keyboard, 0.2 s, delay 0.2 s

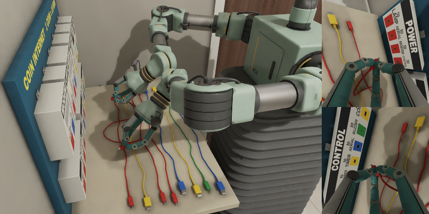R -169 551 838, -75 65 10, 65 76 -9, 4, tips 0 -5 144, 11 5 146, -12 5 146. L -105 551 582, -62 66 -43, -54 -76 -37, 4, tips 0 5 144, 12 -4 145, -12 -5 145. Base. Camera 1504, 0 58 81, 100 0 0

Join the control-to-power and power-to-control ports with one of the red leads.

R> a16 f1 s22 q6 x4 L> a23 f1 w5 e5 j1 x4
